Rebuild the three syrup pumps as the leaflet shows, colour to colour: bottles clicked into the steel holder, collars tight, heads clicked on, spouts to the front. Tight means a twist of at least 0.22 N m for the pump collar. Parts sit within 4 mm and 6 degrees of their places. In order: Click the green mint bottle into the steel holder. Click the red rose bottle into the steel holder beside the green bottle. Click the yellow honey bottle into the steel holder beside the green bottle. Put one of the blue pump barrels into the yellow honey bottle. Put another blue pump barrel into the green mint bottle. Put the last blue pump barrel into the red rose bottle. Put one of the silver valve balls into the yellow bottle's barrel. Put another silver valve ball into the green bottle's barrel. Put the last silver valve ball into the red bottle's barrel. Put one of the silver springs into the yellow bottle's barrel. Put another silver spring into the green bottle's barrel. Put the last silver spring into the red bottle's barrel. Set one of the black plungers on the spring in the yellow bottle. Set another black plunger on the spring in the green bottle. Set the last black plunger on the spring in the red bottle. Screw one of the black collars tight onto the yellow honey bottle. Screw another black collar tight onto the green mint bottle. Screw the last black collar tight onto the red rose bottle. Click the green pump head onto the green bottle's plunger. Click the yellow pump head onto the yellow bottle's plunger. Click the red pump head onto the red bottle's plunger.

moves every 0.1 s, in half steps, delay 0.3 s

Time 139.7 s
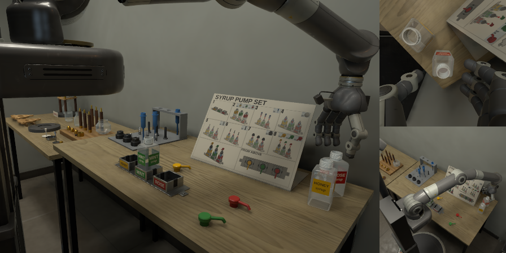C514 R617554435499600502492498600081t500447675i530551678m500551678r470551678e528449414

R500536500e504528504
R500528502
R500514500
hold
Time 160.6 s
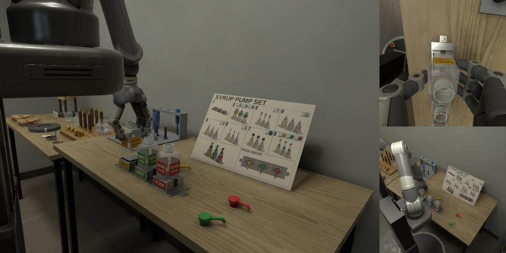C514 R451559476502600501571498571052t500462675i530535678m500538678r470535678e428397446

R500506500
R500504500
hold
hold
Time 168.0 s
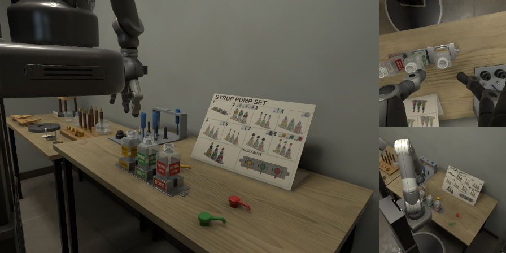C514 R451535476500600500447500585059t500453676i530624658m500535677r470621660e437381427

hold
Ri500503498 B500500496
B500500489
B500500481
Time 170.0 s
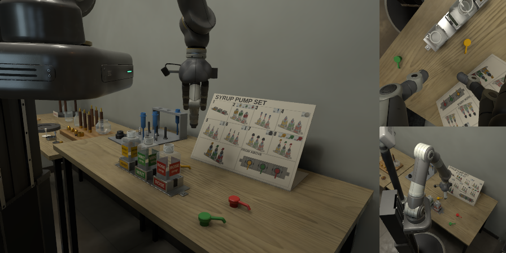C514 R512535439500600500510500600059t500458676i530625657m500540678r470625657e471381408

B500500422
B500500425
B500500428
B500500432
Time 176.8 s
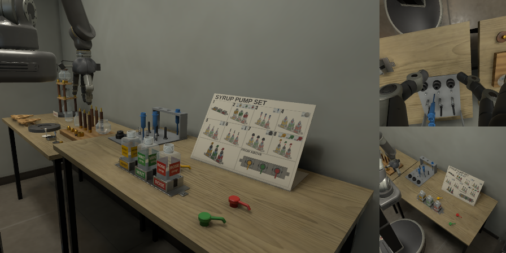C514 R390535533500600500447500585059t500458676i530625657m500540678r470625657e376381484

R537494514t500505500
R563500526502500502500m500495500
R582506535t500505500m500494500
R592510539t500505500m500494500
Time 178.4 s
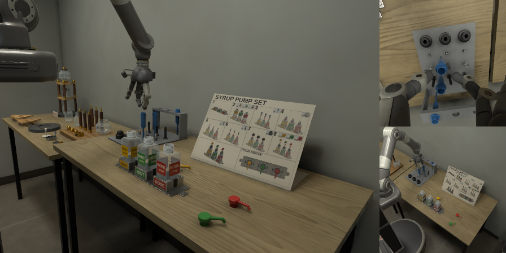C514 R447544558497600503447496585039t500468676i530625657m500530678r470623658e410402502

R498500500
R500502500
R498512500
R498522500
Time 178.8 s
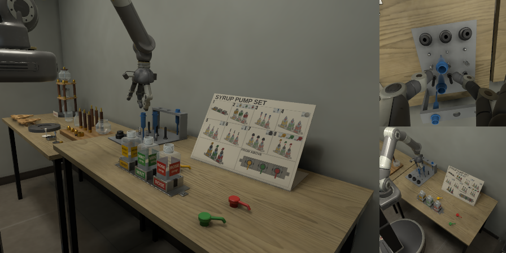C514 R448545559497600504447495585039t500468676i530625657m500530678r470623658e410403502

R498528500
R498530500
R500526500502500498500
R500520498
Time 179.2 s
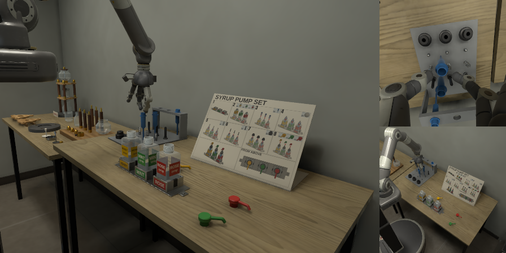C514 R447549559497600503447496585039t500468676i530625657m500530678r470623658e411405504

R500510498
hold
hold
hold
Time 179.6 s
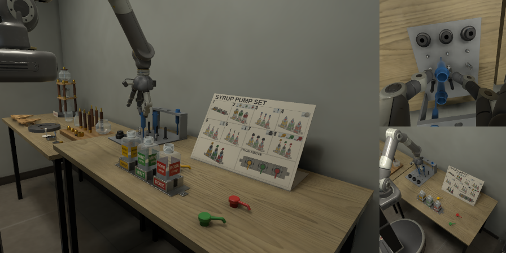C514 R447554558498600504447495585039t500468676i530625657m500530678r470623658e412407505

Rt500508500m500492500
Rt500512500m500488500
Rt500505500m500496500
Rt500508498i500498502m500488496r500499500
Rt500518493i500495504m500473488r500497503
Rt500528488i500492507m500460479r500494505
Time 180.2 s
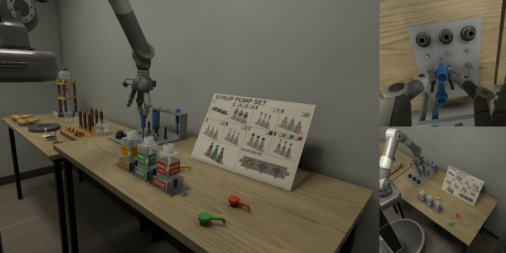C514 R447553559498600504447495585023t500476676i530625657m500522678r470623658e412407505

Rt500529487i500493506m500460479r500493505
Ri500492506r500492506
Rt500526487i500492506m500462479r500492506
Rt500525488i500493505m500463480r500492505
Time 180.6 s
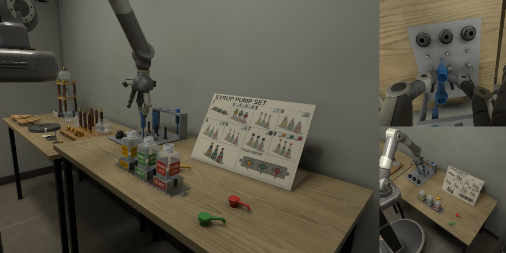C514 R447553559498600504447495585016t500479675i530619662m500518676r470616664e412407505

Rt500524489i500492505m500464481
R500492498t500519492m500470486r500497502
R500476496t500516494i500495503m500474489r500495503
R501464476t500514495i500494503m500477491
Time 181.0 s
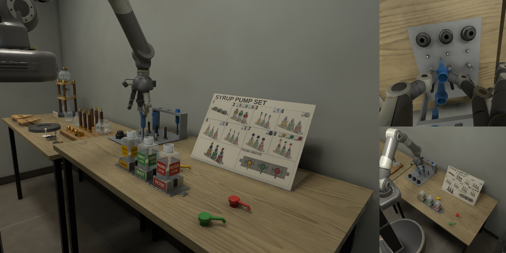C514 R447553559498600504447495585016t500479675i530609669m500518677r470606671e412407505

R501460446t500513495m500479491r500497501
R502458422t500512495i500495502m500481492r500498501
R503460410t500512496i500495502m500482493r500498501
R503462408t500511496i500495502m500483493r500496502e493450444
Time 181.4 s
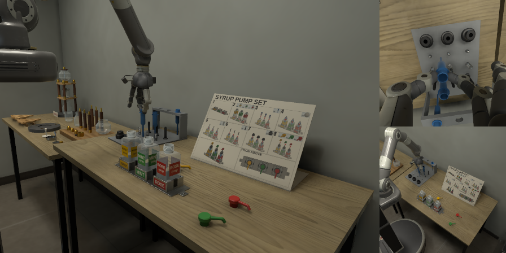C514 R448547553498600505447495585017t500478675i530602673m500519677r470602674e411401500

R503462410i500496502r500497501e489454443
R503462408t500511496m500484494e489456439
R503462406t500510496r500498501
R503462406r500497501
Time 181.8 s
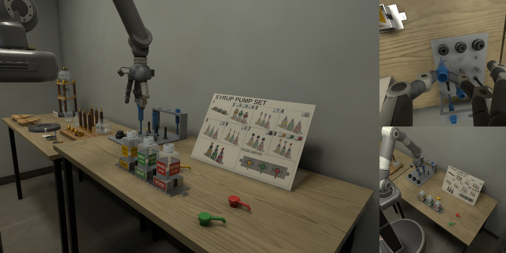C514 R448538533498600505447495585017t500478675i530596676m500519677r470598675e410389486

R503462408
R503462408
R503462408
R503462408
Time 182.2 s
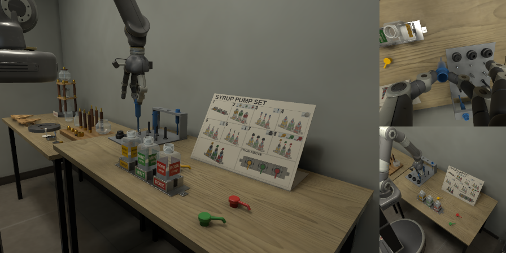C514 R449529512498600505447495585018t500478675i530595676m500519677r470595676e408379471

R503464408
R503466410
R505470412
R504482428m500485494
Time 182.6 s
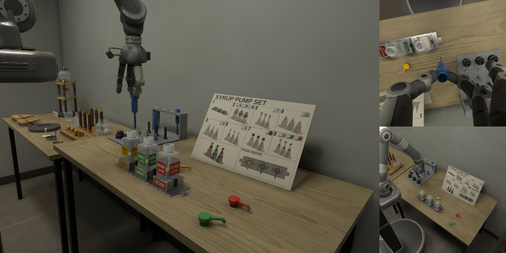C514 R450521492498600505447495585018t500478675i530595676m500519677r470595676e402373456

R502500456
R503510482
R502506496
R500500498
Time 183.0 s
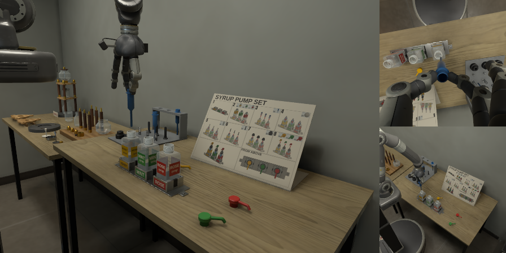C514 R451517476498600505447494585018t500478675i530595676m500519677r470595676e397370447

hold
hold
R502516502t500516494i500502499m500476490r500502499
R502534502t500521491i500501499m500469485r500501499
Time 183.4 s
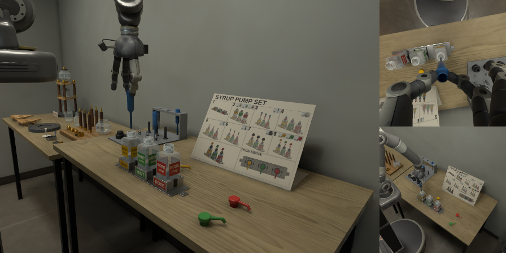C514 R451518476498600505447495585018t500478675i530595676m500519677r470595676e398370447

R502554500t500522491m500468485
R500566500i500499500r500499500
R500564500r500499501
R500554500t500521491m500469485e548524533
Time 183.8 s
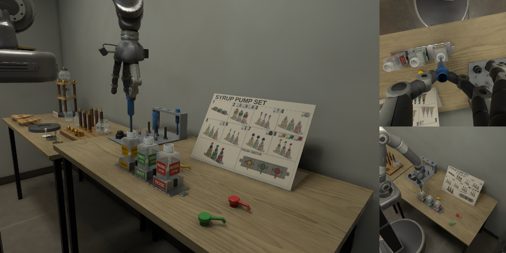C514 R451525476498600504447495585017t500478675i530596676m500518677r470596675e404372452

R500542498
R500536500t500520492m500470486
R500538500
R500544500
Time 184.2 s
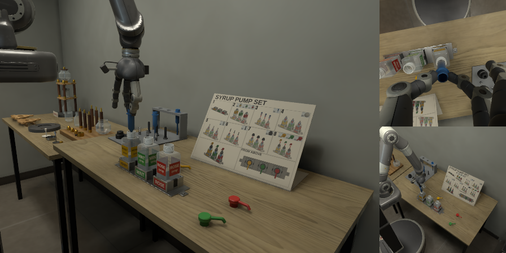C514 R451537476498600504447495585016t500479675i530595676m500519677r470595676e415378460

R500546500
R500542500
R500528500t500519492m500471486
R500516500
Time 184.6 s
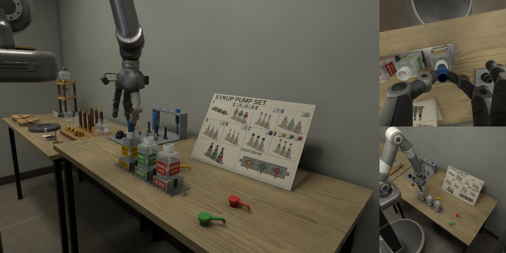C514 R451547476498600504447495585016t500479675i530595676m500519677r470595676e425384462

R498508500
hold
hold
Rt500510496m500484494
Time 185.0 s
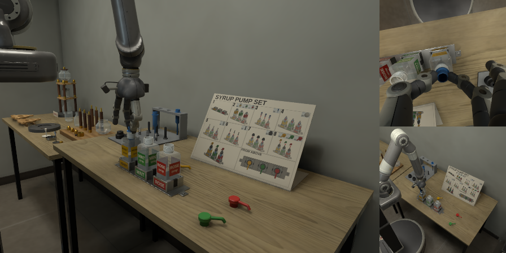C514 R451551476498600504447495585016t500479675i530595676m500518677r470595676e430387463

R500500500t500499500m500499500
Rt500498500m500501500
R500502498500498500500t500498500m500502500
Rt500497500m500503500
R500500500t500492500i500508496m500508500r500509496
Rt500490500i500519490m500510500r500517491
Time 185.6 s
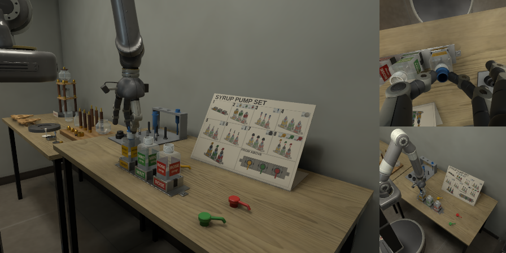C514 R451551476498600504447495585021t500476675i530595676m500520677r470595676e430387462

Rt500493500i500520489m500507500r500520488
Ri500516489r500519487
R500496500i500512491m500501501r500513490
R500482500i500509493r500509493
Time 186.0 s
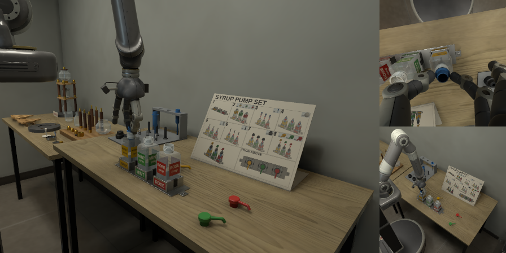C514 R451552476498600504446495584036t500469675i530607670m500529677r470606671e430387462

R500464504i500506495
R504454532500504500500r500505496
R506456564500508500500i500501499
R511470591498508500500i500503497r500502498
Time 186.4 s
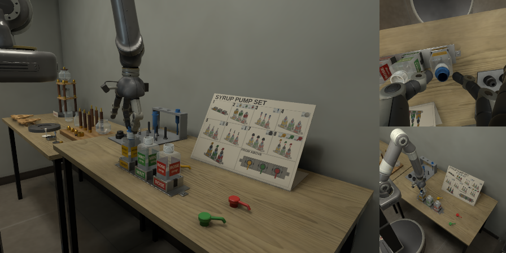C514 R451549476498600505446495584040t500467675i530623658m500531678r470621660e426384462

R512486601498508502500e468512562
R512498605500508502500e480522565
R512500605500508500500
R514500605500508500500
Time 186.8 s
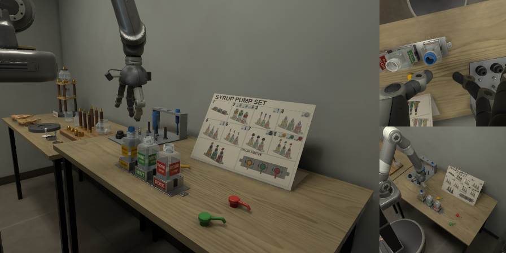C514 R453541491498600504451495587040t500467675i530622659m500531678r470625657e416383471

R514502605502508500500i500504496
R512502605502508498500
R512500605502508498500
R512500605502508500500
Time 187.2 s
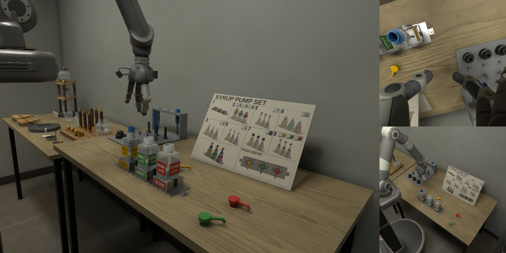C514 R455541515498600504457496590040t500467675i530622659m500531678r470625657e413389484

R514502603500508500500
R514502603500508500500e489544553
R512502605502508500500e489546551
R512504601502508498500
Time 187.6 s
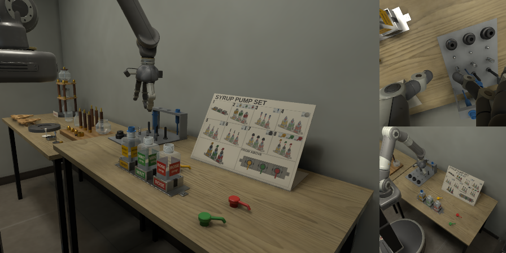C514 R458541538498600504463495593040t500467675i530622659m500531678r470625657e411397496

R511508591502508498500
R508514563
R504518534502502500500
R503512512
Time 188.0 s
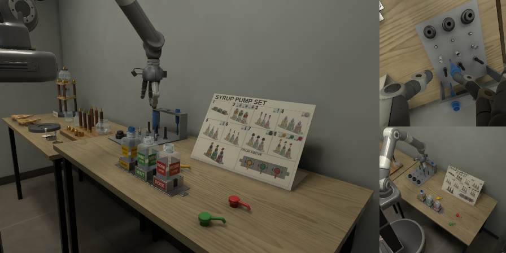C514 R460542561499600504469496595040t500467675i530622659m500531678r470625657e409408507

R502504500
hold
hold
R500512500
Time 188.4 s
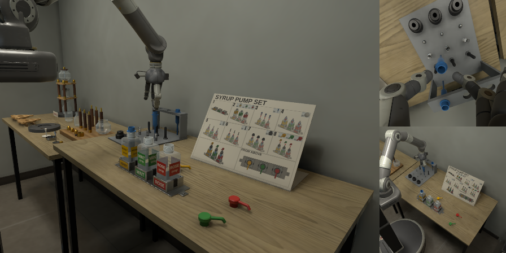C514 R461545568498600504471496595040t500467675i530622659m500531678r470625657e410412510

R500524500
R498530498
R498530498
R498526498
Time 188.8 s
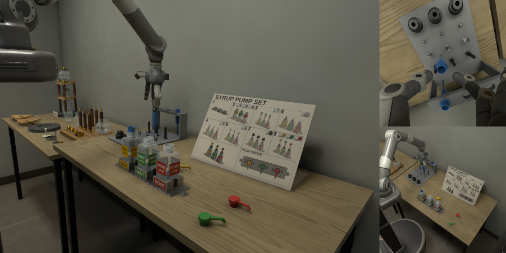C514 R461547568499600505470495595040t500467675i530622659m500531678r470625657e411414510

R500518500
R500510500
hold
R500500500
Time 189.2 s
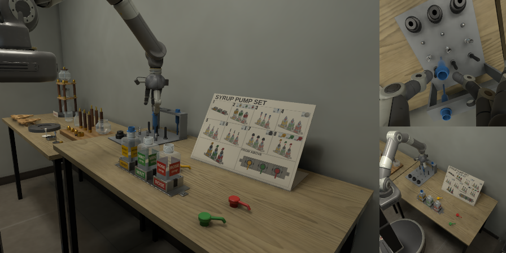C514 R461552567498600504470495595040t500467675i530622659m500531678r470625657e412417512

hold
Rt500503501i500503498m500495500
Rt500511501m500487500
hold
Rt500507500m500494500
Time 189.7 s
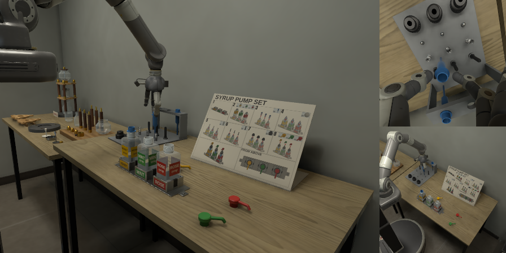C514 R461553567499600505470495595040t500467675i530622659m500531678r470625657e412417512

Rt500501499m500498499
Rt500505498i500498502m500491496r500498502
Rt500506498i500495504m500489496r500495504
Ri500494505m500491497
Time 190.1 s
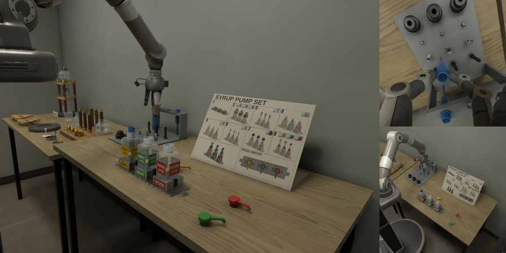C514 R461553567499600505470495595023t500475677i530624657m500522679r470625657e412417512

Rt500506498i500494505
Rt500507498i500495504m500491497r500496503
Rt500508498i500496503m500489497r500495504
R500498500i500496503m500488496r500494504
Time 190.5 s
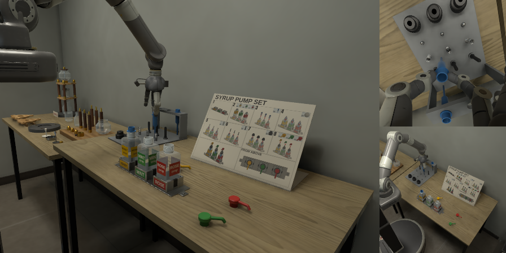C514 R461553567499600505470495595020t500476676i530620661m500519677r470620661e412417512

R500482498t500509497i500496503m500487496r500495504
R500462494i500495504m500486495r500495504
R501442476500502500500t500510496i500494504m500485494r500494504
R503432452500506500500t500511496i500494504m500484494r500494504e482440465
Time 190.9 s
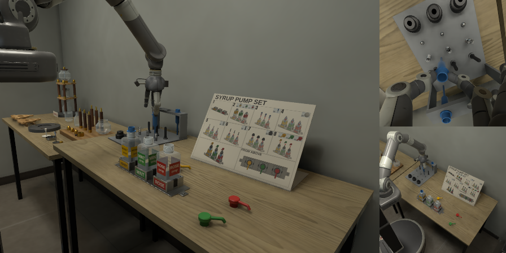C514 R461553567499600505470495595019t500477676i530615665m500519678r470614665e412416511

R504436426500506500500i500495503m500482493r500495503e483434455
R505452410500506500500t500512496i500494503m500481493r500493504
R508466400498508502500i500494504r500493504
R508472396498508502500i500493504m500482493r500493504
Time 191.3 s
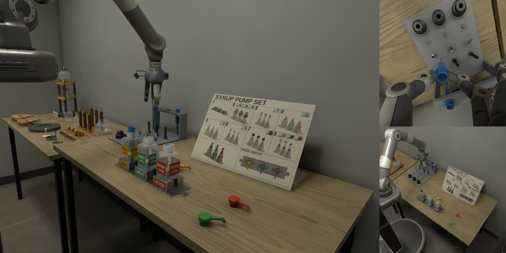C514 R462540560499600505473495596018t500477675i530608669m500519678r470608669e408403504

R508476396498506500500i500493503r500494503
R506476396498506500500i500497501r500495502
R508476396498508502500t500511496i500497501
R510478396498508502500i500497501m500483493r500497501e495466450
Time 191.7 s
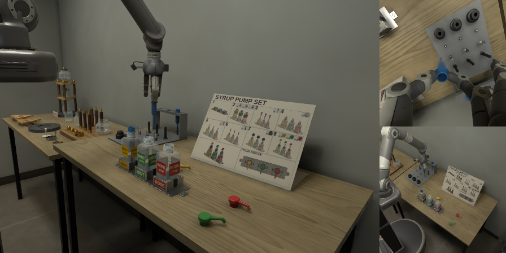C514 R463532538499600506478494597018t500477675i530601674m500518678r470600674e409391491

R508478396498506500500e493468452
R506478398498506500500e495468448
R506476396498508502500e495472446
R508478396498508502500e493476446
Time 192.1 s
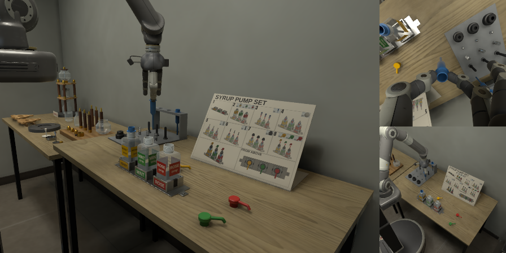C514 R465527515500600505483495598018t500477675i530596675m500518678r470596676e408383478

R508478398500506500500e491476447
R508476398498506500500e491478449
R506476398498508502500e491480451
R508480398498508502500
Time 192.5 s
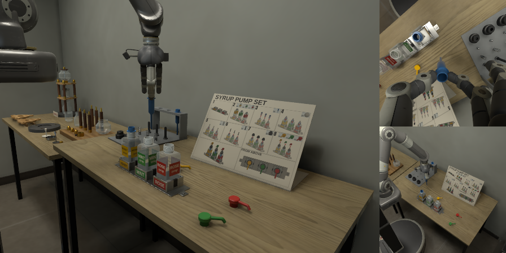C514 R467522492500600506488495599018t500477675i530595676m500518678r470595676e407377465

R510482400498506500500
R507486408498506500500
R504500434
R502512464498502500500
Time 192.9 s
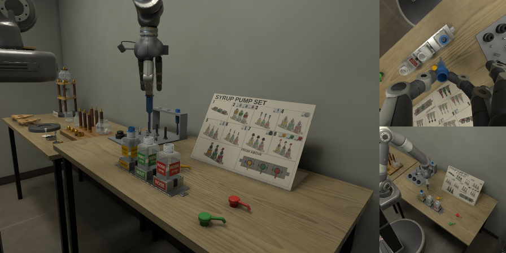C514 R468517470500600506493494600018t500477675i530595676m500518678r470595676e405373454

R503512488498502500500
R502504498
hold
hold
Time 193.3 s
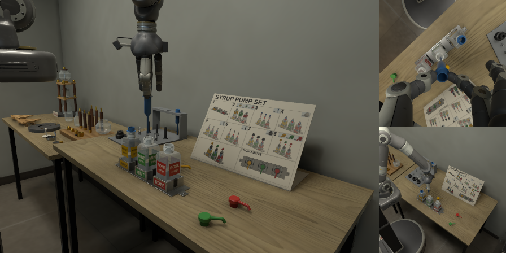C514 R469518457500600505496495600018t500477675i530595676m500518678r470595676e406373452

R502514502t500513495m500480492
R502534502t500515494m500477490
R502554500t500516494m500476490
R500566500
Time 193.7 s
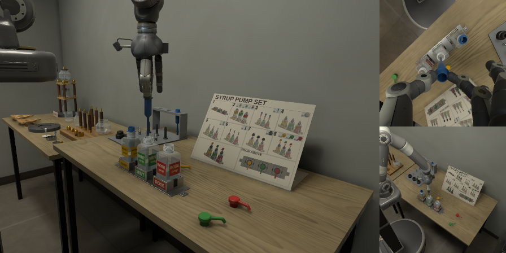C514 R469518457500600505496495600018t500477675i530595676m500518678r470595676e407373453

R498564500m500476489
R498554500
R500542500
R500534500
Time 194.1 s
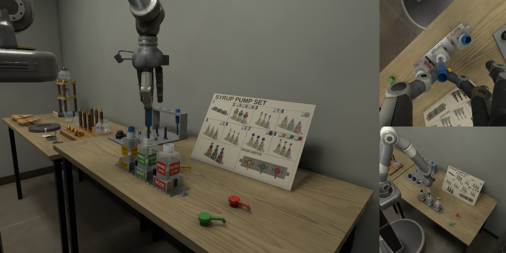C514 R470529457500600505497495600017t500477675i530595676m500518678r470595676e416377457

R500538500e532520506
R500544500e540526504
R500546500e542526498
R500542500e538524494
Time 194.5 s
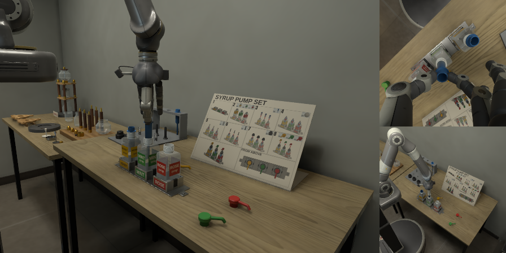C514 R470540457500600505497495600017t500477675i530595676m500518678r470595676e427384459

R500530500
R500516500
R498508500
hold
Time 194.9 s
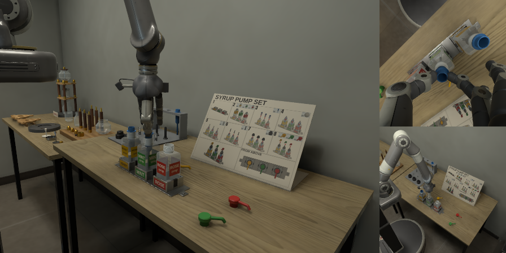C514 R470550457500600505497495600017t500477675i530595676m500518678r470595676e435389459

Rt500517494m500475490
Rt500517493m500475489
Rt500513495m500480492
R500500500t500504499m500493498
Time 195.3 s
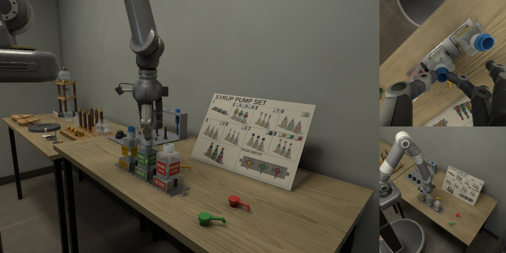C514 R470551458500600505496495600017t500477675i530595676m500518677r470595676e436389459

R500500500500498500500t500499500m500501500
Rt500498500m500502500
Rt500497500m500503500
Rt500496500m500503500
Rt500490500i500514493m500510500r500514493
Ri500517491m500509500r500520489
Rt500495500i500520488r500520488
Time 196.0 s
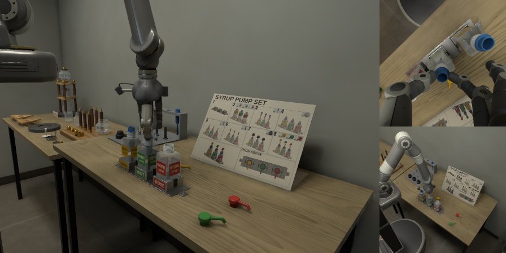C514 R470551457500600505496495600023t500475676i530595676m500521678r470595676e436389458

R500496500t500499500i500517488r500516489
R500480500i500513490r500511491
R502464504r500507494
R504456530500498500500i500504497
